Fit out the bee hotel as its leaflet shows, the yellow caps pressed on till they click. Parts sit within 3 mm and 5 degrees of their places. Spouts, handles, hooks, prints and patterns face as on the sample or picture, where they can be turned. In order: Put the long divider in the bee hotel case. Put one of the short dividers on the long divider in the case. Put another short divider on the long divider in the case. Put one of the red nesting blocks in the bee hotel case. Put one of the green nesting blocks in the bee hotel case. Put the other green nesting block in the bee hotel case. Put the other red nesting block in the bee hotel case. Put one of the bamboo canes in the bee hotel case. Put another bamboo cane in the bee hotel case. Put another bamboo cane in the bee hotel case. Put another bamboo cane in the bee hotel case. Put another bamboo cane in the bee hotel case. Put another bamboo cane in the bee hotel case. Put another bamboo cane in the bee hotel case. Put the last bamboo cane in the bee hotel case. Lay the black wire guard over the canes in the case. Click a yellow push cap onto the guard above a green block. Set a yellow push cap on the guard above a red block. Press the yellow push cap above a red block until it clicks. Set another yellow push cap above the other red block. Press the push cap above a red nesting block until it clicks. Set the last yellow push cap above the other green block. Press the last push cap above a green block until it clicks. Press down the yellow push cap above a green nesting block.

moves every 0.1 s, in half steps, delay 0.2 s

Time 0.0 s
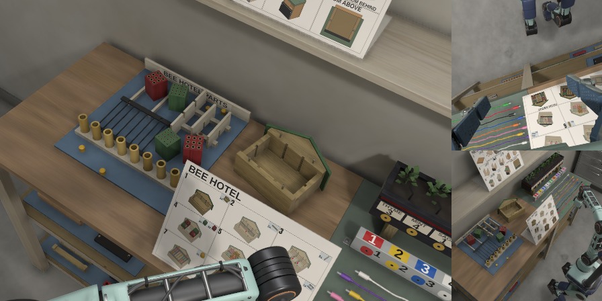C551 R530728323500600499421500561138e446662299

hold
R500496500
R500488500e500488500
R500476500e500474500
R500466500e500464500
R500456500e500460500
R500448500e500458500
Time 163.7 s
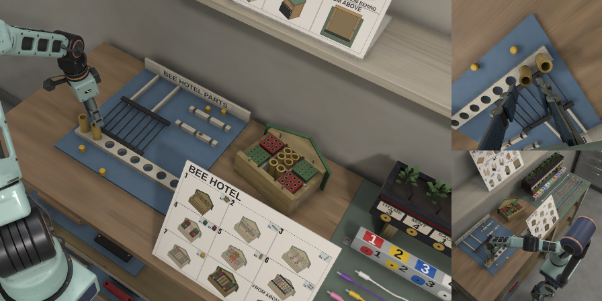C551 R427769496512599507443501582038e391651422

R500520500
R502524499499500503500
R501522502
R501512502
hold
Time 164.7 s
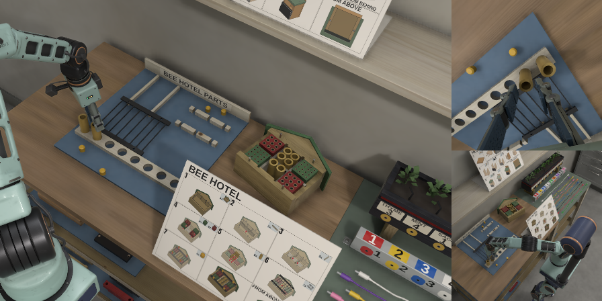C551 R427774496511599507443500582032e392653424

hold
hold
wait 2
R500486500
R500466500
R504444500
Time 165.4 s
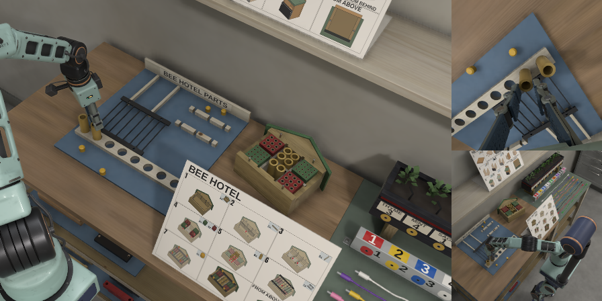C551 R427773496511599507443500582026e392652424

R512428497500498500500
R532420491500496500500
R554418485500496500500e524462471
R578430477
R588450475497496499500
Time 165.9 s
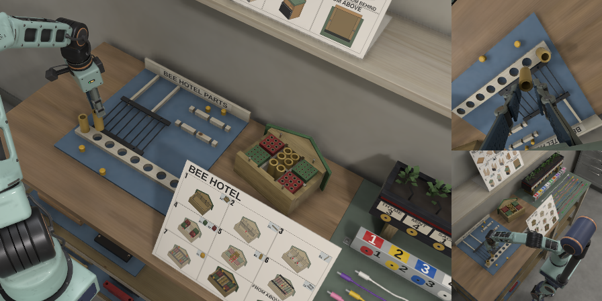C551 R434754494511599508441500581026e396643416

R599466473
R605478472500496500500
R607488471
R607496471499496498500
R605500472499496498500
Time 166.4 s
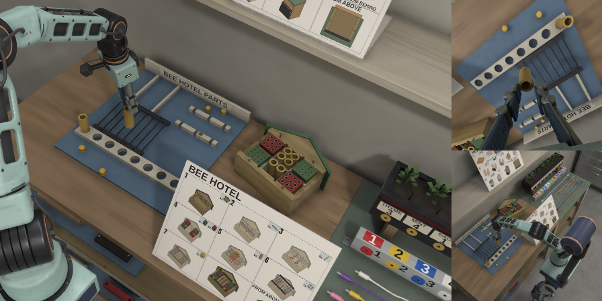C551 R460745486510599508439500579026e410637414

R605500472e547506511
R605500472502496499500e548508512
R605500472
R607500471501496497500
R607500471
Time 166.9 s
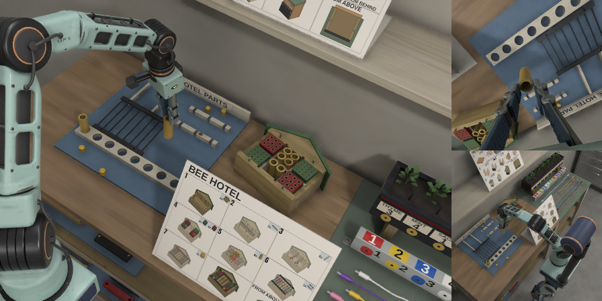C551 R489745478510599508436500577026e424639417

R607500471500496500500
R605502472500496500500
R605500472
R605500472502498499500e565530509
R607500471502496499500
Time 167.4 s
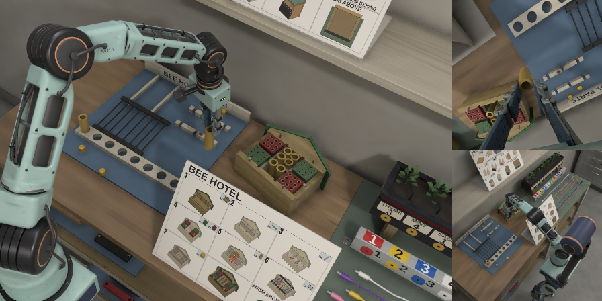C551 R518745470510599508433500575026e442644419

R607502471501496497500
R607504471501496497500
R605508472
R602512471500496500500
R593518475
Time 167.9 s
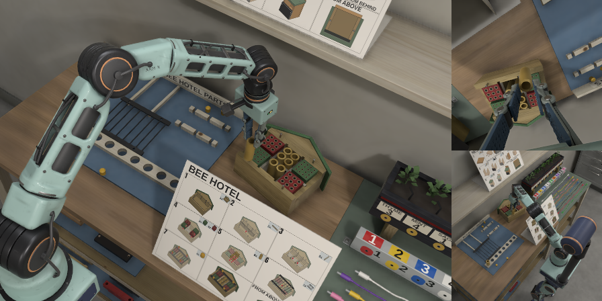C551 R547746462509599508431501572026e463655419

R565524483
R529526494
R509516499
hold
hold
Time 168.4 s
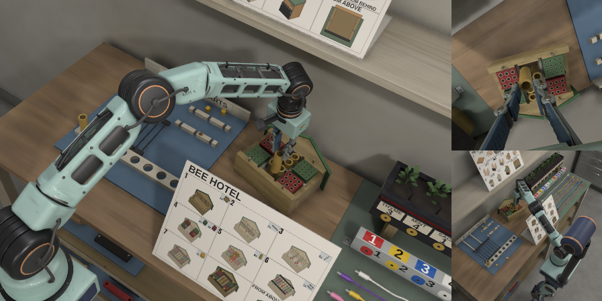C551 R562751458509599509430500571026e476666417

hold
R498504501500498500500
R500510500
R500516500
R500518500
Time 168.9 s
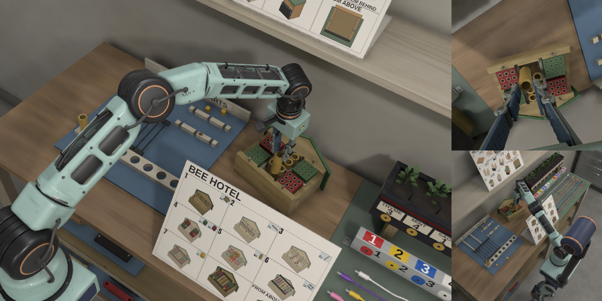C551 R562752458509599509429500571026e476666417

R500518500
R500520500
R500522500
R500524500e500510507
R500532500e503514508
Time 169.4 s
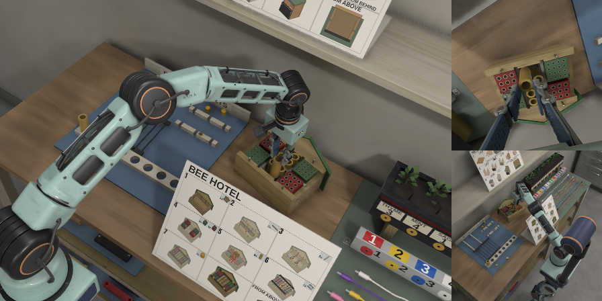C551 R562758458509599509429500571026e476667418

R500540500e504516507
R501544497502500499500e504514507
R499544498
R500534500
R500522500
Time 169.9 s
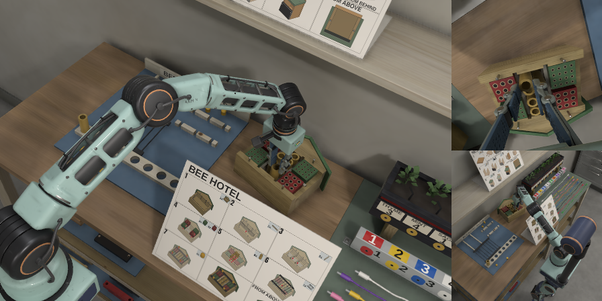C551 R562769457509599509429500570026e477672420

hold
hold
R500500500
hold
R500500500500500500510
R500500500500500500509
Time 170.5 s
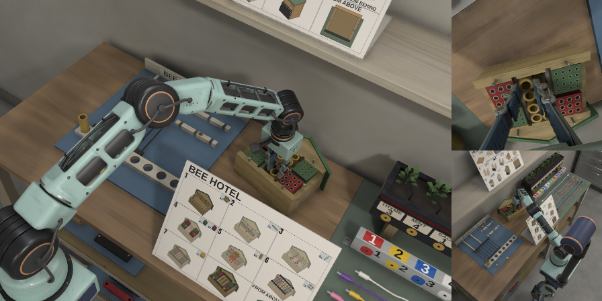C551 R562772457510599509429500571026e478673420

hold
hold
R498498501
R497484502
R489472502
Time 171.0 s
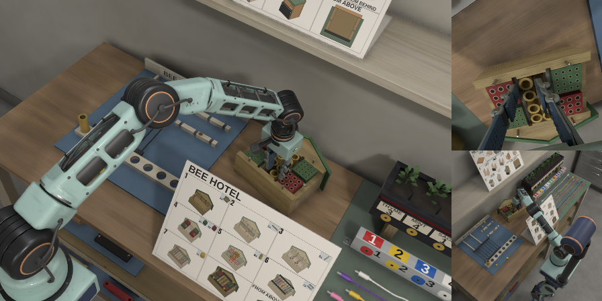C551 R561772457510599509429500571035e477673420

R460466511498500501500
R427470523498500504503
R406478531
R399486531497500502500
R396492530e425460519
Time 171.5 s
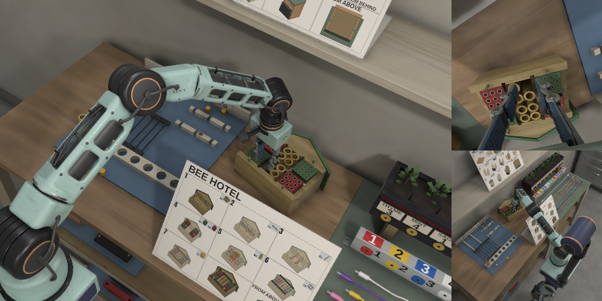C551 R548764462508599509429500570038e467662422

R399496531497500502500e427468515
R399498531e434472511
R396498530498500504500e434474508
R398498529498500504500
R397500532498500504500
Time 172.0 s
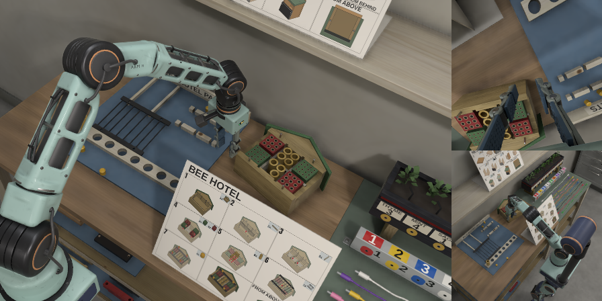C551 R520763470507600507429500570038e447652426

R395500533498500504500
R397500532497500502500
R399500531497500502500
R398500529498500504500
R396500530498500504500e442496501
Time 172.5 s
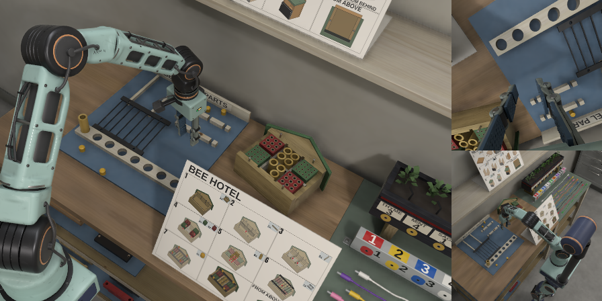C551 R492763479506600505429501571038e431648426

R399500531e442500501
R397500532497500502500e446502501
R397498532e450502499
R400500530498500504500e452504499
R396502530
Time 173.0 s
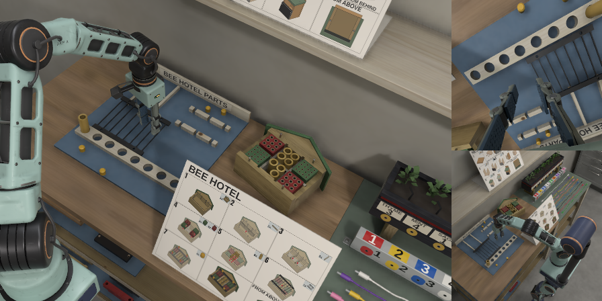C551 R466762487504600503429501571038e418647425

R399502531
R399502531498498504500
R399502531
R397506532498500504500
R400512530
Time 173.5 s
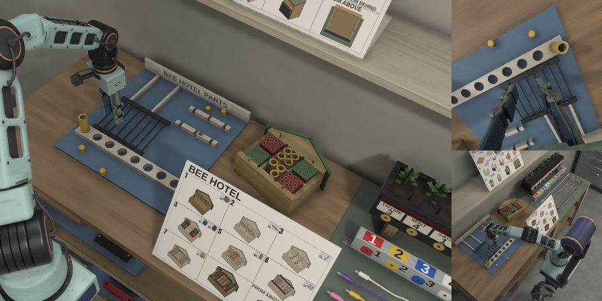C551 R435763496502600501429501570038e403649425

R410518526498500501500e459528509
R441524518e470528512
R472528508e488520510
R494518502e499508506
Re501500502
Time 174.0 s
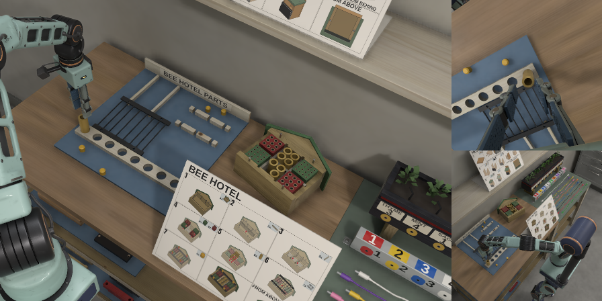C551 R416768502501600499429501570038e394656428

R500498500501500502500
R501500502
R501502502
R500510500
R500518500
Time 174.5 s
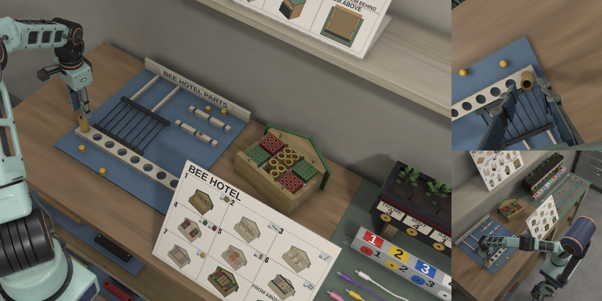C551 R416769502500600500429501571038e394656428

R500524500
R500522500
R500514500
hold
hold
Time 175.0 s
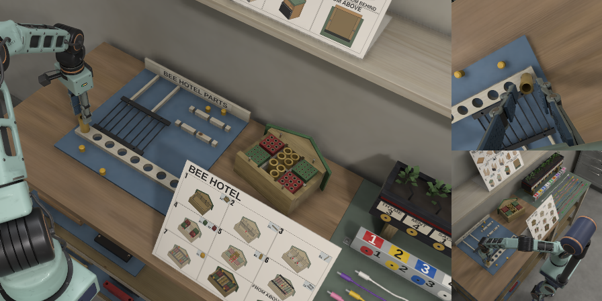C551 R416774502500600500429501570038e394659430

R500498500499502503478
hold
R500500500500500500500
R500500500
hold
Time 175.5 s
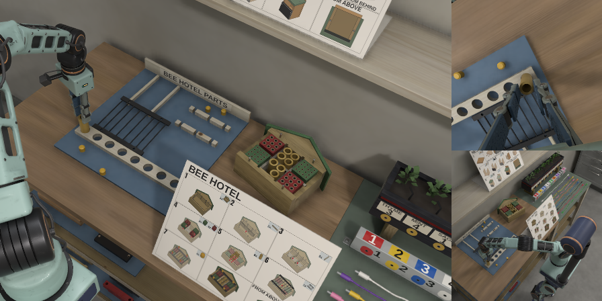C551 R416774502499600499430500571027e395658430

hold
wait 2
R500484500
R500466500
R504444495
R511430488
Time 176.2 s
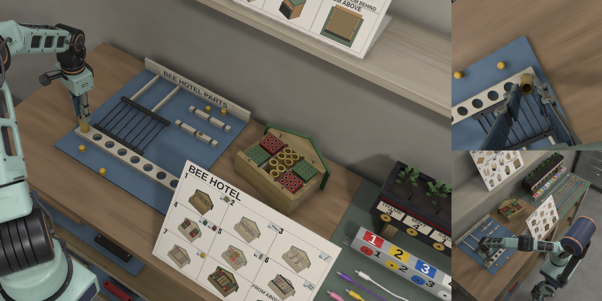C551 R416772502500600500429500571026e395657429

R529422475e509456466
R550422459
R565438445
R578456437
R583474433
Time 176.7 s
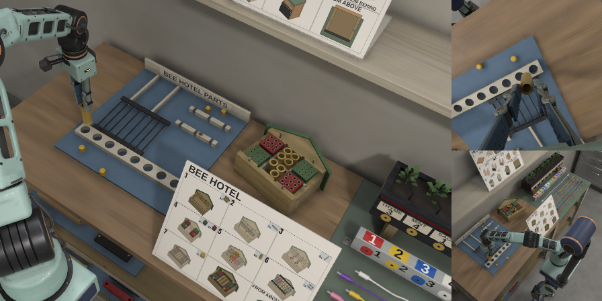C551 R424752495499600500429499571026e399643418

R584484431
R586492430e530470469
R586496430499500498500e529476475
R586498434e534482479
R591500438e535486485
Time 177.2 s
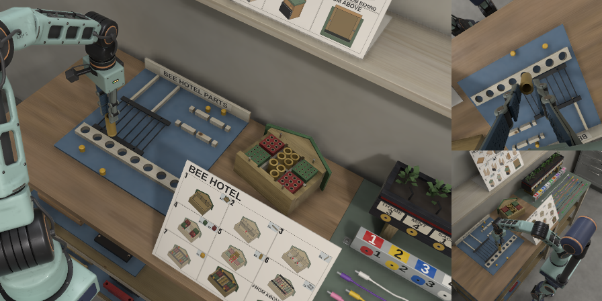C551 R447747476499600500430499571026e409634409

R597500444
R599500452
R604500458
R605500464
R607500475
